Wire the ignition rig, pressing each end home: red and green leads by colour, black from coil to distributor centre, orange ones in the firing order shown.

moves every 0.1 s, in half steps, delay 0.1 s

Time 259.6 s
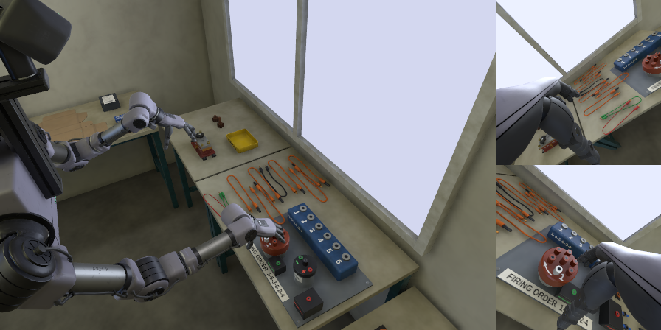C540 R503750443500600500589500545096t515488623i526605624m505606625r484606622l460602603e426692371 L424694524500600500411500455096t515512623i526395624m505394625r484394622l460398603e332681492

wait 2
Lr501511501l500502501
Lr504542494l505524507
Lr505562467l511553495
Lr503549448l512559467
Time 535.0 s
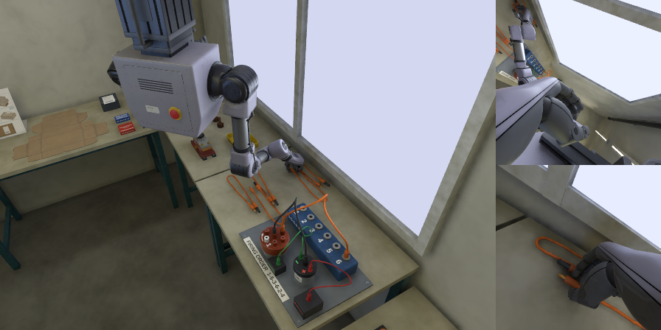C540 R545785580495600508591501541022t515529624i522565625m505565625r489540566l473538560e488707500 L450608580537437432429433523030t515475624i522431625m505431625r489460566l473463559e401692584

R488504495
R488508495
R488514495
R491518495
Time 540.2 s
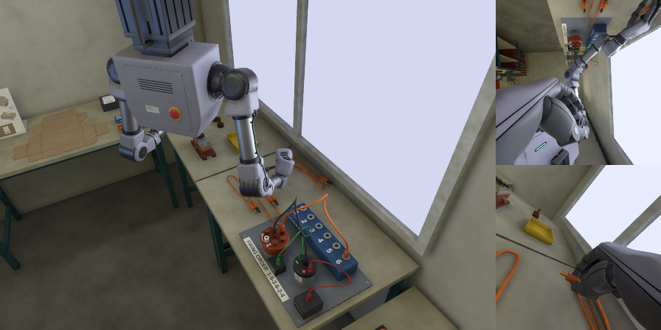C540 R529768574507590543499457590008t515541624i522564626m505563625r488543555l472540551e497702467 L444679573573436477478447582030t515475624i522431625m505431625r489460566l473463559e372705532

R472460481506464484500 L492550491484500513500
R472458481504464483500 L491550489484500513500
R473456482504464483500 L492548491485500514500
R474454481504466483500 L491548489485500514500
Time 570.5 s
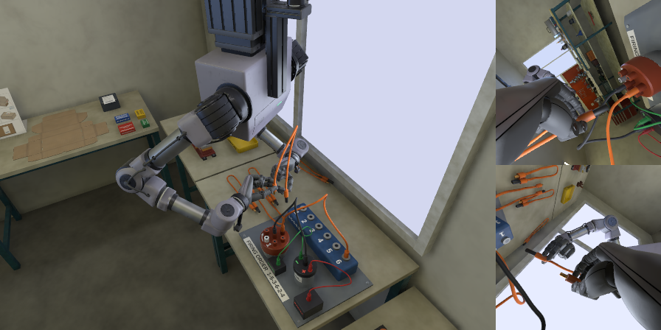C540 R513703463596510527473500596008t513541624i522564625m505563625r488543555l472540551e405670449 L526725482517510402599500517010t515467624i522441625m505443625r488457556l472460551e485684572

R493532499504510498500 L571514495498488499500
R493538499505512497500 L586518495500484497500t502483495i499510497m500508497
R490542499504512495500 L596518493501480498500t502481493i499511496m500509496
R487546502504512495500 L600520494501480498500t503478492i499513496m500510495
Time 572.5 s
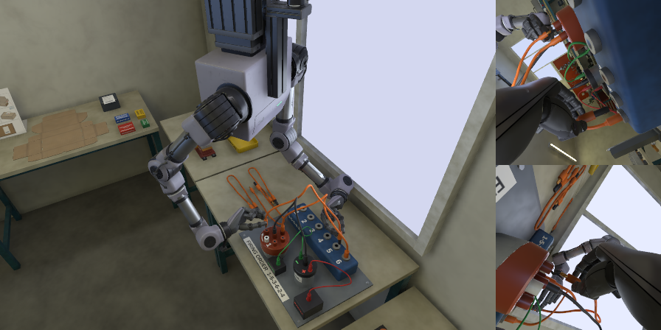C540 R504749463599501484516490598008t514541624i522564625m505564626r488543555l472540551e422683475 L572752450524514404597505524009t514466624i521442626m505443625r488457556l472460551e529707541

hold
Lt502483494m500509496
R500500500 Li499510496
hold
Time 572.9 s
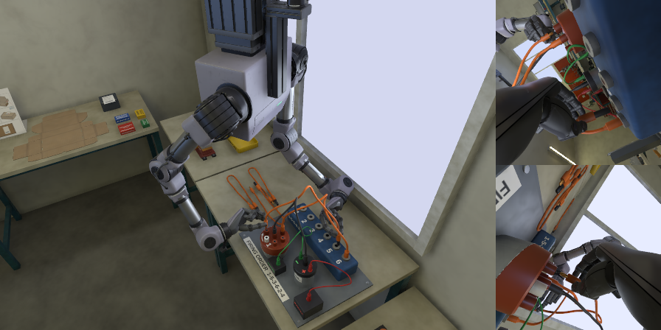C540 R504750463599501483517490598008t514541624i522564625m505564626r488543555l472540551e422683475 L572752450522514403597505523009t514467624i521442626m505443626r488457556l472460551e530707540

hold
R501500498501500498500
R501504498
R501506498504500498500
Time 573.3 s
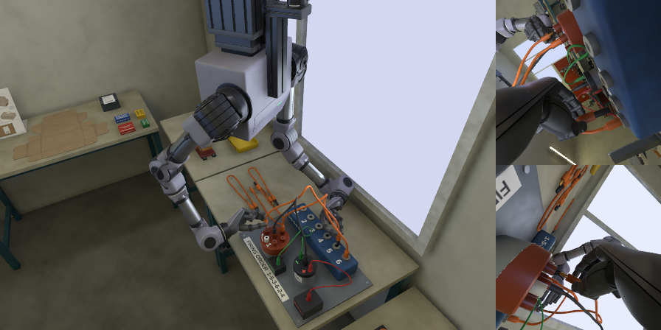C540 R504750463599501483517490598008t514541624i522564625m505564626r488543555l472540551e422683475 L572752450522514403597505523009t514467624i521442626m505443626r488457556l472460551e530707541

R503508500
R504508498
R503508500
R500508500
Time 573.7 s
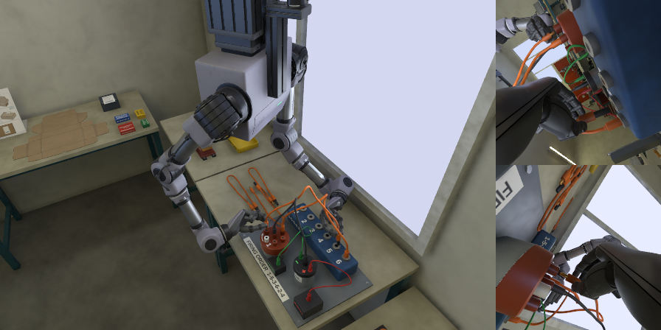C540 R505752463599501483517488598008t514541624i522564625m505564626r488543555l472540551e424685474 L572752450522514403597505523009t514467624i521442626m505443626r488457556l472460551e530707541

R500510500
R500510500
R500510500
R500510500
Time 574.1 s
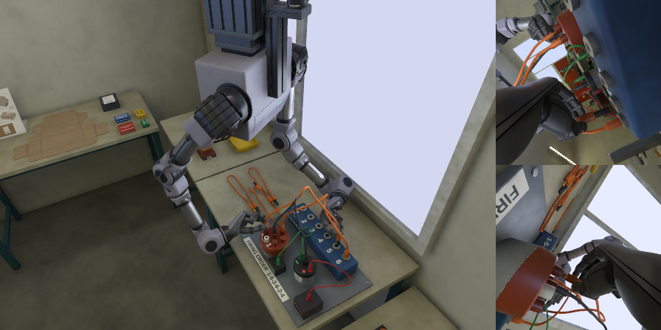C540 R505753463599501483517488598008t514541624i522564625m505564626r488543555l472540551e425686474 L572752450522514403597505523009t514467624i521442626m505443626r488457556l472460551e530707541

R500510500
R500510500
hold
hold
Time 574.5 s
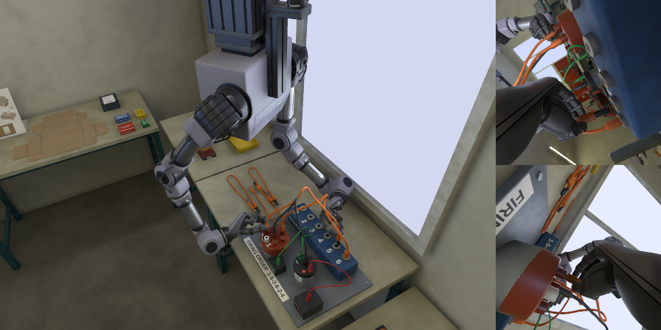C540 R505755463599501483517488598008t513541624i522564625m505564626r488543555l472540551e426687473 L572752450522514403597505523009t514467624i521442626m505443626r488457556l472460551e530707541

hold
R498504499t506534482i499482493m500483492r500500501l500500501
R497510500t509543473i498476490m500478488
R497514500t509543472m500477488
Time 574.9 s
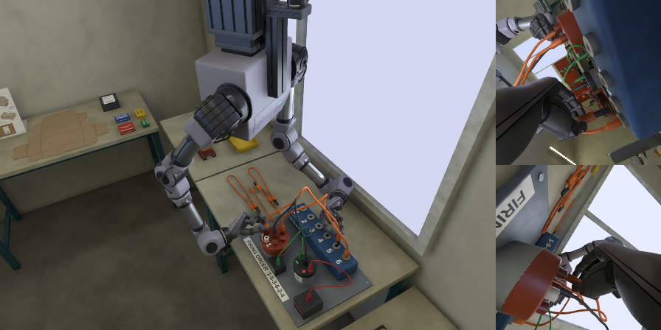C540 R505756463599500483517487598007t513542624i522564625m505564626r488543556l472540551e426687473 L572752450522514403597505523009t514467624i521442626m505443626r488457556l472460551e530707541

R498514499
R497514497l500500499
R497516497
R497516497
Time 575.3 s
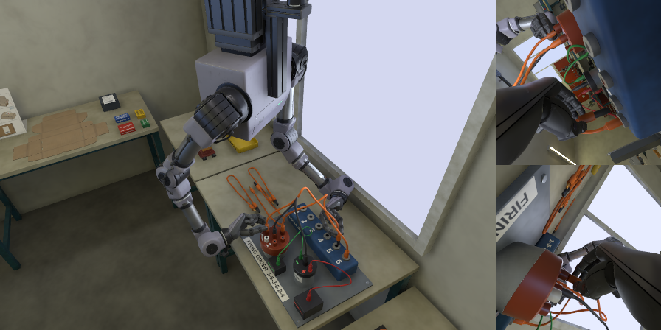C540 R505757463599500483516487598006t511543624i522564625m505564626r488543556l472540551e427688472 L572752450522514403597505523009t514467624i521442626m505443626r488457556l472460551e530707541

R497512497
R496514499
R496516499
R496516499
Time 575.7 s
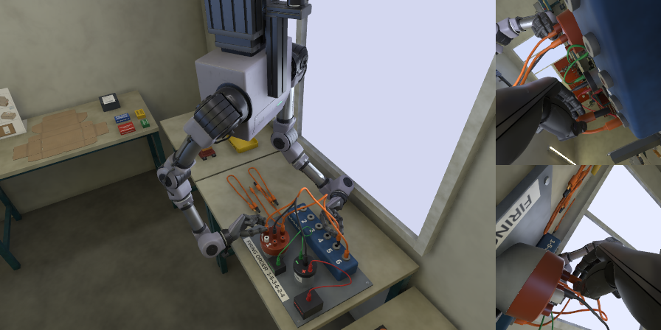C540 R505757462599499484516486598006t511543623i522564626m505565626r488543556l472540550e428689472 L572752450522514403597505523009t514467624i521442626m505443626r488457556l472460551e530707541

hold
R496516499
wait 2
L500500500503500505500
L501500498509500511500
L501500498512500513500
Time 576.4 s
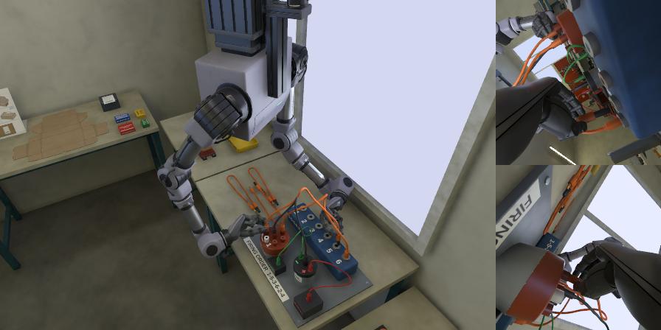C540 R505757462599499484516486598007t511543623i522564626m505565626r488543556l472540550e428689472 L572753450522515404597505523009t514467624i521442626m505443626r488457556l472460551e530707541

L500500500511500512500
L500502500506500508500t503481494i499511497
L500500500t503482495i499510497
hold
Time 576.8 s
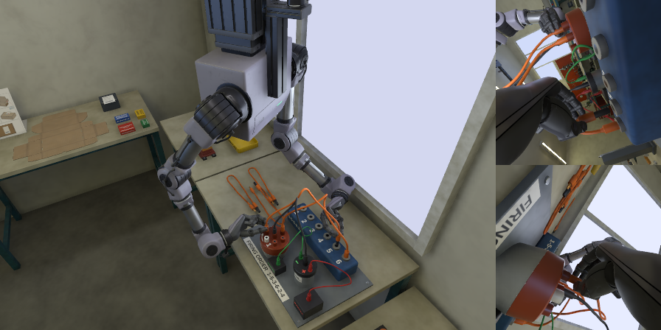C540 R505757462599499484516486598007t511543623i522564626m505565626r488543556l472540550e428689472 L572753450520524405597511523009t514467624i521442626m505443626r488457556l472460551e530707541

Lt503482494
Lt503479493i499512496m500511496
Lt503481494i499511496m500510496
hold
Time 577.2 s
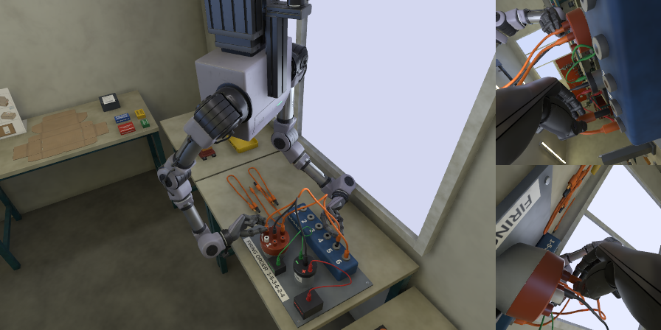C540 R505757462599499484516486598006t511543623i522564626m505565626r488543556l472540550e428689472 L572753450520524405597512523009t514467625i521442626m505443626r488457556l472460551e530707541

hold
hold
hold
L498500499
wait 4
L498502499503500500500
L498504499504500501500
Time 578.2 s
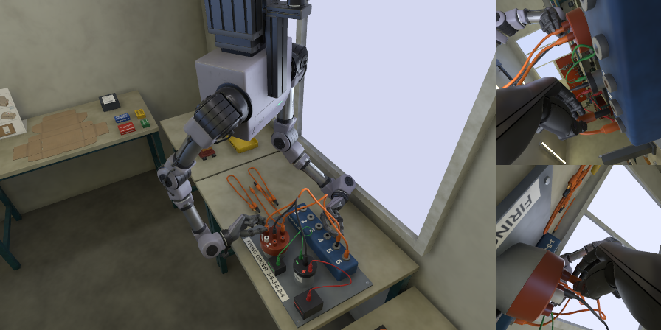C540 R505757462599499484516486598006t511543623i522564626m505565626r488543556l472540550e428689472 L572753450520524405597511523009t514467625i521443626m505443626r488457556l472460551e530707540

L500506500
L500508500502500501500
L500510500
L500510500
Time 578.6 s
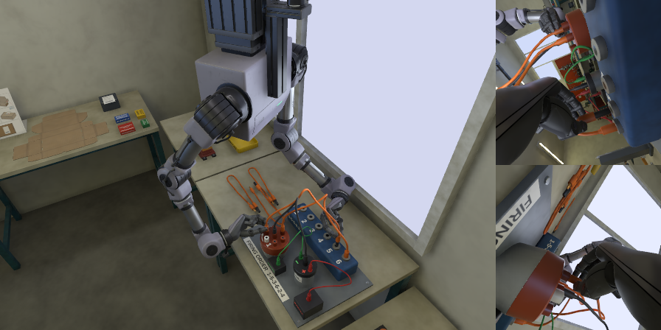C540 R505757462599499483516486598007t511543623i522564626m505565626r488543556l472540550e428689472 L572754450520526405597511523009t514467625i521443626m505443626r488457556l472460551e531707540

L500510500
L500510500
L500510500
L500510500
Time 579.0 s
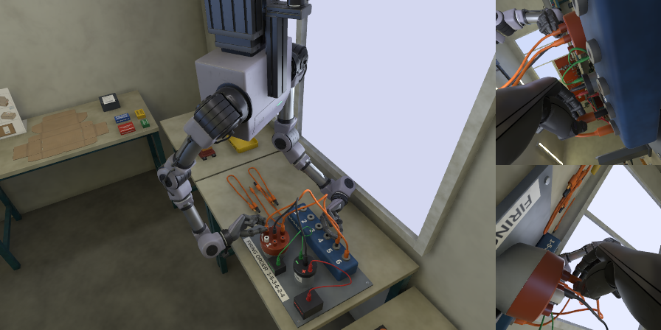C540 R505757462599499483516486598006t511543623i522564626m505565626r488543556l472540550e428689472 L572756450520526405597512523009t514467625i521443626m505443626r488457556l472460551e531707540

L500510500
L500512500
L499514502t503478493i499512496m500511495
L499516502t504476491i499513495m500512494
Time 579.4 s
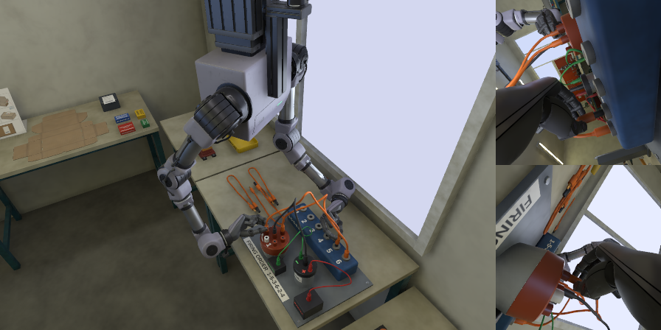C540 R505757462599499483516486598006t511543623i522564626m505565626r488543556l472540550e428689472 L572758450520525405597512523009t513467625i521443626m505443626r488457556l472460551e532707539

R500500500500500500500 L500498500t504474490i499514494m500513493
L500490497
Lt504474490
Li499514495
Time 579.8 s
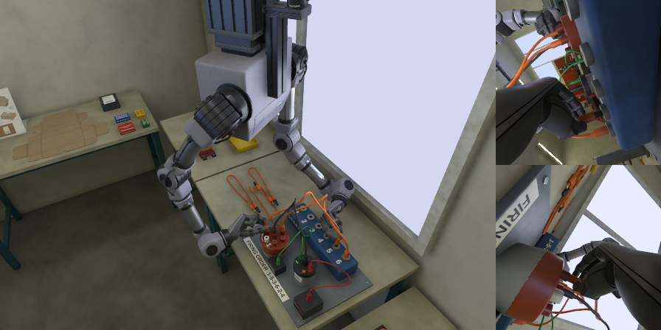C540 R505757462599499483516485598006t512543624i522564626m505564626r488543556l472540550e428689472 L572758450520526405597512523009t514467625i521443626m505444626r488457556l472460551e532707539

hold
hold
L501500498t505465484i498519492m500517491r500500501
L501506498t508453472i498527487m500524485
L502512501t509452471i498527486m500525485
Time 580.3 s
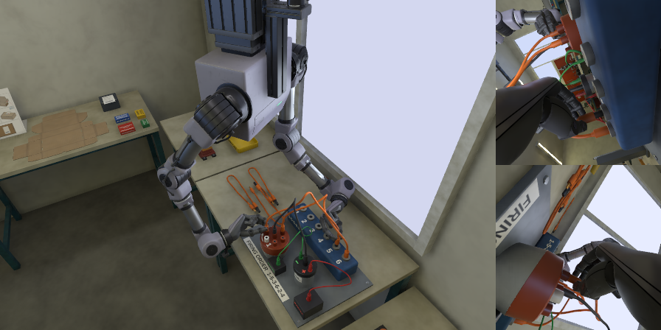C540 R505757462599499483516485598006t512543624i522564626m505564626r488543556l472540550e428689472 L572758450520526406597511523009t514467625i521443626m505444626r488457556l472460551e532707539

L502516501t509452471
L500520503i498528486m500526484r500500499
L502518501
L502520501
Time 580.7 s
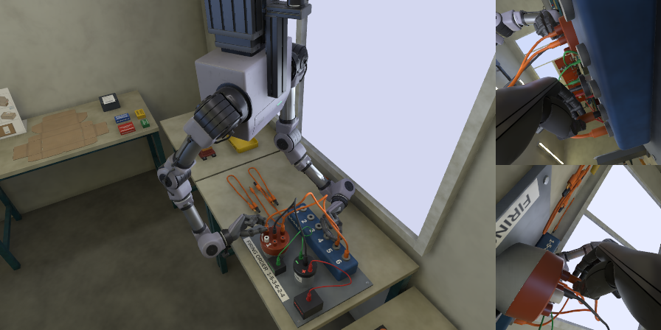C540 R505757462599499483516486598006t512543624i522564626m505564626r488543556l472540550e428689472 L572759450520525405597512523007t512465624i521443626m505443626r488457556l472460551e533707539

L502522501
L502522504
L502522504
hold
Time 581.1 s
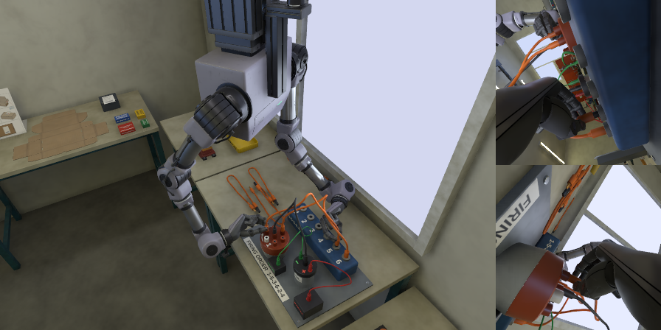C540 R505757462599499484516486598006t512543624i522564626m505565626r488543556l472540550e428689472 L572760450519524405597512523007t512465624i521443626m505443626r488457555l472460551e534707538

L503510500
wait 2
L502510501
L499516502
L497520500
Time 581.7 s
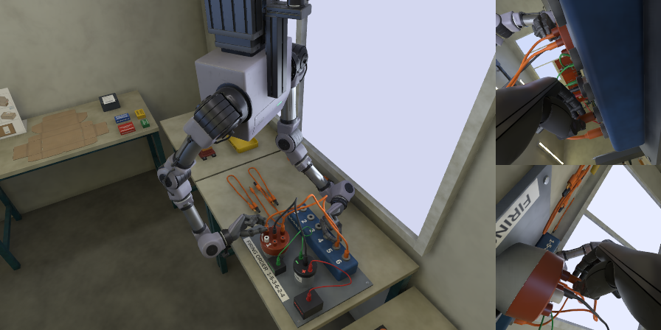C540 R505757462599499484516486598006t512543624i522564626m505565626r488543556l472540550e428689472 L572762450519525405597512523007t512464624i521443626m505443626r488457555l472460551e535707538

L497520500
L499522502
L499524502
hold
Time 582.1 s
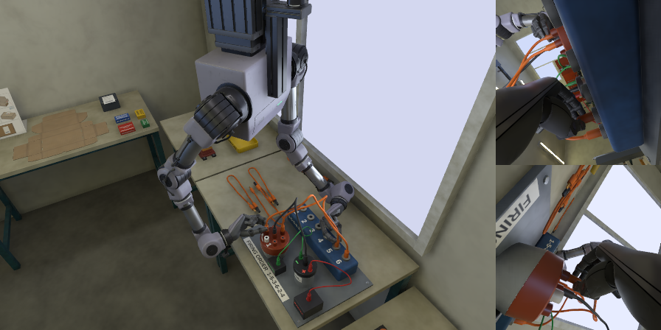C540 R505757462599499484516486598006t512543624i522564626m505565626r488543556l472540550e428689472 L572763450519524405597512523007t511464624i521443626m505443626r488457555l472460551e536707538

L499524502
hold
hold
R500500500500500500500 L499524502
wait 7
L498512499503500500500t511453471m500526484
R500502500t508532482i498481493m500481491r500499501l500499502 L500504497500500500500t509462480i498521490m500520488r500501502l500500501
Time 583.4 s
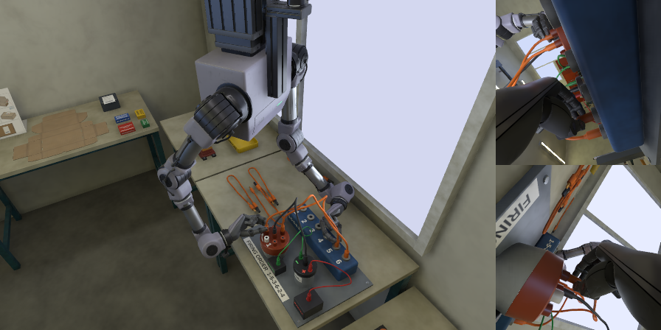C540 R505757462599499484516485598006t512543624i522564626m505565626r488543556l472540550e428689472 L572763450519523405597513523007t511464624i521443626m505443626r488457555l472460551e536707538

Rt505508495i499492497m500492496r500499505l500499504 L498502496t505486494i500504496m500504495r500501505l500501504
R499502502t503487500i500501499m500501499r500496507l501498508 L498502499t504506500i501491500m500492499r500504507l501502508
R492500501t503484501i500503500m500503500r500498507 L498502506t503509500i501490499m500490499r500502507l501502506
R482500503499500502500t503484501i500504500r500499505 L494500516t503510501i501490500m500490501r500501506l500501504
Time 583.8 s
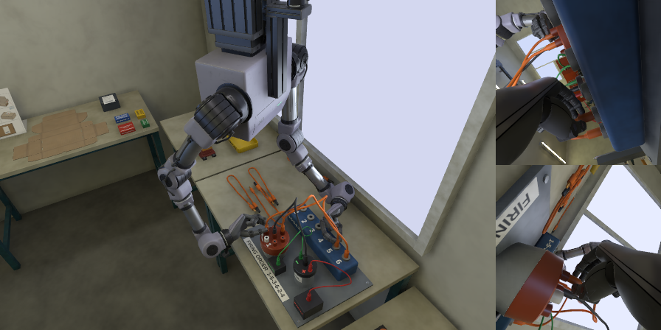C540 R505757463599498484516485598014t514536623i522565625m505565625r489540562l473538557e428689472 L572763450519523405597513523014t514467624i522438625m505438625r489460562l473462557e536707537

R466494505t501492501m500502500l500500502 L492496530t501507501i500496500m500495501
R459492507t500499500i500501500 L489492543498500499500t500497500i500502500m500502500
R466492505i500499500m500499500 L485490558494498495500t499492500i500504500m500505500
R479494503500500497500m500499500 L477490570488496490500t499493500i500505500m500505500
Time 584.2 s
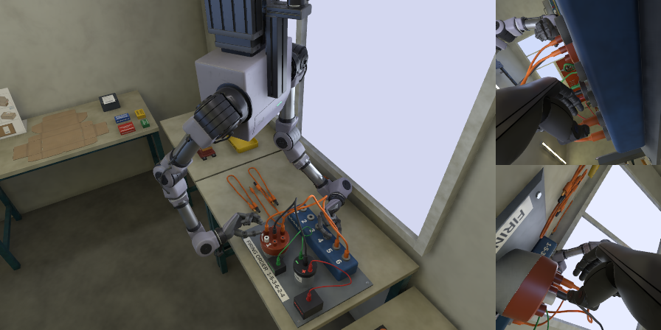C540 R499756464599499484516486598028t516525624i522568625m505568625r489540566l473538560e425687472 L571762455519523405597513523027t516474625i522432625m505432626r489460566l473462559e533707542

R487494502 L464488579485492487500t500495500i500504500m500505500
R485496503501500496500 L451486585486488485500t500495500i500504500m500505500
R480494502 L432476582489484488500t500495500i500505500m500505500
R477496502 L424464570493480489500t500497500i500504500m500505500
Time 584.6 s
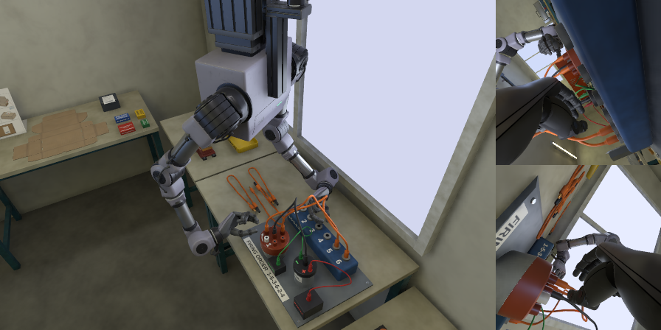C540 R495755464599497484516485598026t515526624i522567625m505567625r489540566l473538560e424685472 L564759471526513404596507527013t515466625i522438625m505439625r489460566l473462559e522705555

R475498495501500498500 L419452554498476493500i500501500m500501500
R469500487 L418442543501472496500t500494498i500502499m500503498r500500499
R464504474 L420432534504470498500t500499500i500502500m500501500r500500499
R455506464 L427422530507470498500t500501500r500499500
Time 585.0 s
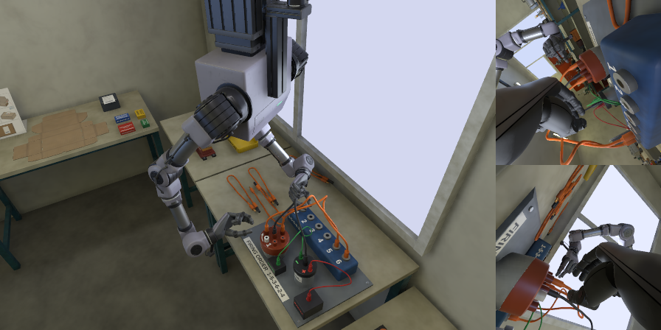C540 R489754462599496484516484598026t515526624i522567625m505567625r489540566l473538560e422685470 L546747484544510411590501544003t515460624i521442625m505444624r489460566l473462559e498694568

R445508453499500502500 L451416532507474498500r500500501
R436506442 L481414531507478498500
R436506442499500502500 L526432519500490497500
R448504450500500503500 L562456501493502499500
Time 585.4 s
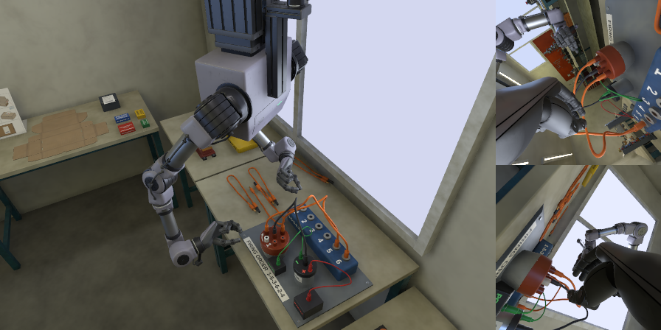C540 R477755453599497484515485598026t515526624i522567625m505567625r489540566l473538560e419684462 L539731491559515420581497559004t515462624i521443625m505444626r489460566l473462559e476676574

R464502462 L580476492491506498500
R475502474499502502500 L572488490494506500500
R480500483499502502500 L552496492497504500500
R485500490 L539496494
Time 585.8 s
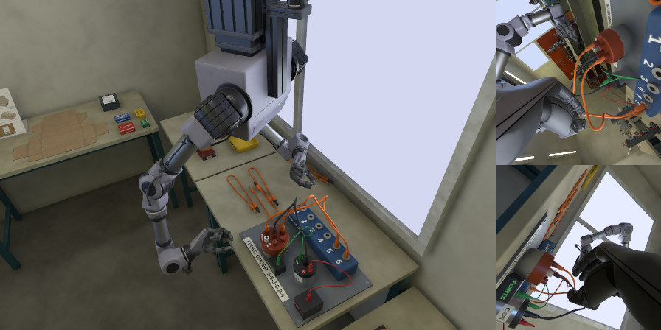C540 R470756445599498484516486598026t515526624i522567625m505567625r489540566l473538560e417684456 L553726489556511418583500556004t515463624i521443625m505444626r489460567l473462559e486682579

R492500493 L521498497498500499500
hold
hold
hold
hold
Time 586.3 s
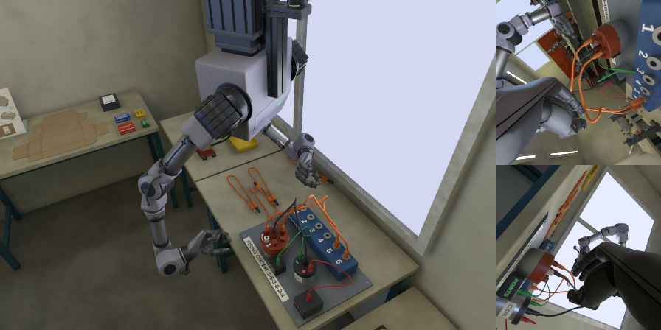C540 R469756444599498483516486598026t515526624i522567625m505567625r489540566l473538560e417684455 L557725489555510417583500556004t515463624i521443625m505444626r489460567l473462559e491685580

hold
B497499504
B488495516
B475489534
B463483552
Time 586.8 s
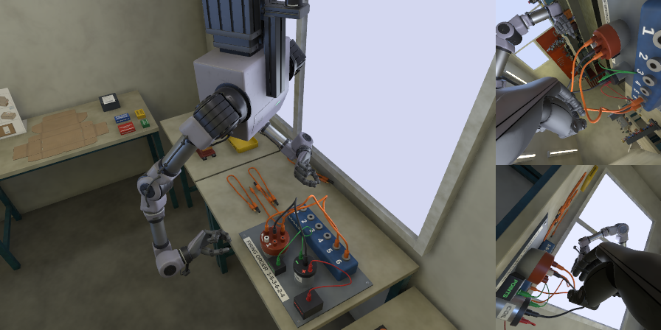C540 R468756444599498486513486598026t515526624i522567625m505567625r489540566l473538560e416684454 L555725491558510419582500558004t515463624i521443625m505444626r489460567l473462559e488685580

L494502500 B455479563
B450476570
B450476569
B454478563
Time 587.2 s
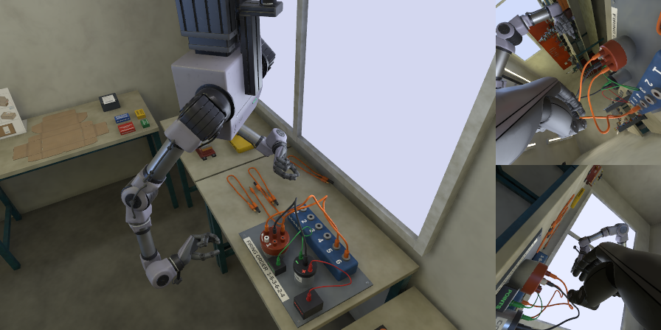C540 R458756442600498504496486599026t515526624i522567625m505567625r489540566l473538560e406684443 L534725504571510430570500571004t515463624i521443625m505444626r489460567l473462559e457685580

L503500500500500500500 B463482551
B475488536
B488494518
hold
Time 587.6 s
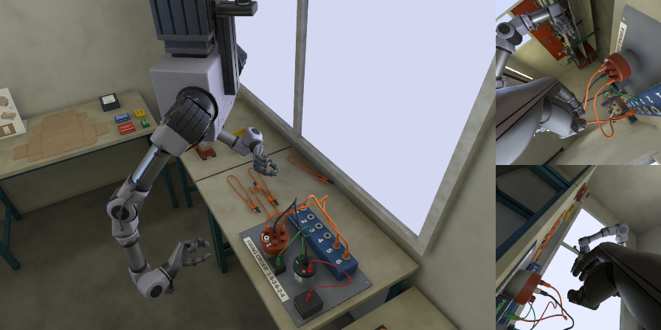C540 R450756438599499517483486598026t515526624i522567625m505567625r489540566l473538560e398684431 L519726510579510440560500580004t515463624i521443625m505444626r489460567l473462559e427685574

hold
hold
hold
hold
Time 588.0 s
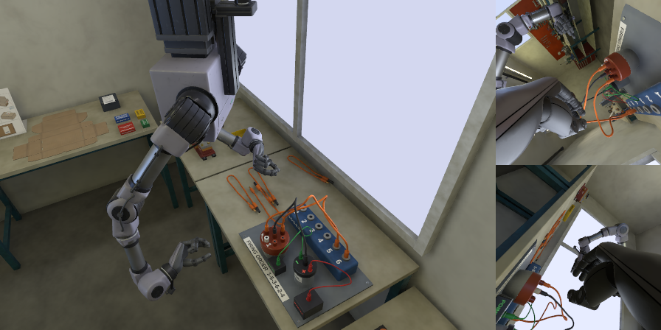C540 R451756438598498518482486597026t515526624i522567625m505567625r489540566l473538560e398684431 L519725510580510441560500580004t515463624i521443625m505444626r489460567l473462559e426685574

L513514509504498501500
L530528520510496503500
L549544532515494507500
L560556541519492508500
L565562548521490510500
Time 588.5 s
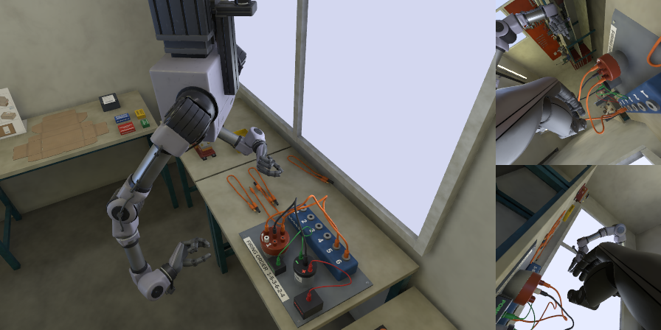C540 R450756438598498518482486597026t515526624i522567625m505567625r489540566l473538560e398684431 L524731514581515443558497581004t515463624i521443625m505444626r489460567l473462559e431687577

L568564553522490511500
L570564557522488511500
L571562558523488510500
L567560560522486511500
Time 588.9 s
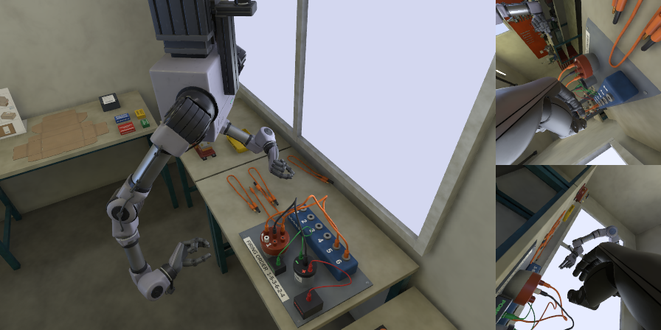C540 R451756438598498518482486597026t515526624i522567625m505567625r489540566l473538560e398684431 L538744525583529452553488584004t515463624i521443625m505444626r489460567l473462559e443692585

L570560563522486511500
L569556564522486511500
L567552566522486508500
L568550569522484508500
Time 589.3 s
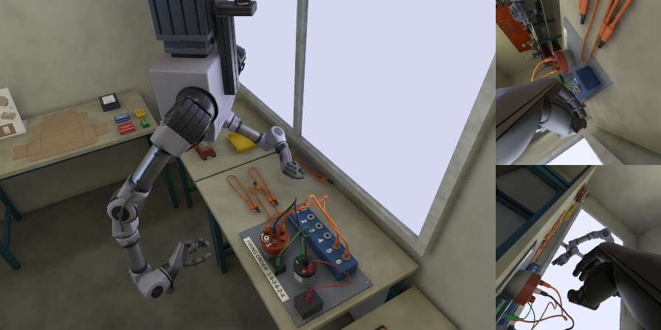C540 R451756438598498518482486597026t515526624i522567625m505567625r489540566l473538560e398684431 L552757538584541465546479586004t515463624i521443625m505444626r489460567l473462559e455695590

L568550569521482510500
L565546566519482508500
L561542561518482507500
L555536550516484506500
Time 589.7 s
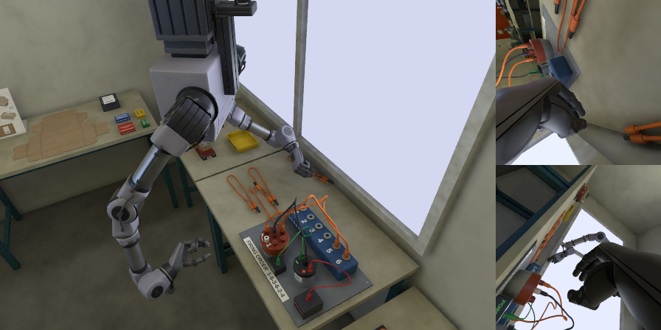C540 R451756438598498518482486597026t515526624i522567625m505567625r489540566l473538560e398684431 L566767552584550481538470587004t515463624i521443625m505444626r489460567l473462559e467696592

L548530539515486505500
L540520527513488503500
L531510519511492502500
L518504507
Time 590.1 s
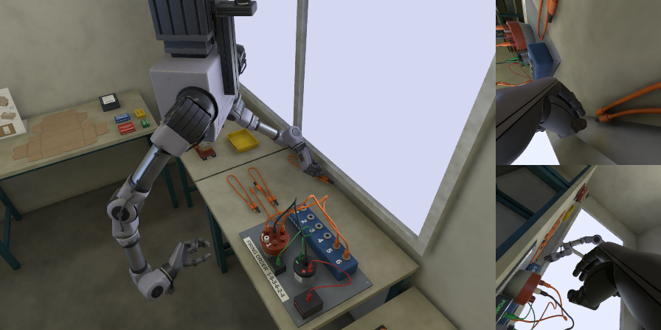C540 R451756438598498518482486597026t515526624i522567625m505567625r489540566l473538560e398684431 L576774562584554494530462587004t515463624i521443625m505444626r489460567l473462559e476698591

L506502502
hold
hold
hold
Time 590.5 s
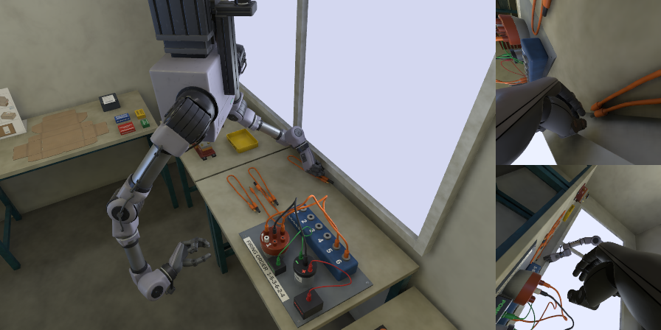C540 R450756438598498518482486597026t515526624i522567625m505567625r489540566l473538560e398684431 L578774563584554497529459587004t515463624i521443625m505444626r489460567l473462559e478698590

L506512500
L511524499
L514528499
L513528498
